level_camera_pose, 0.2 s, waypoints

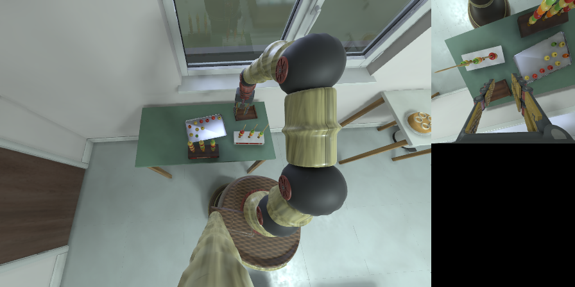R 152 802 516, 1 100 0, -98 1 20, 43. Base. Camera 1083, 0 93 36, 100 0 0
R538700379501600500402501520043 B500500500

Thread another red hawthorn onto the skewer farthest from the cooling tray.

R527707386500600501405500531043
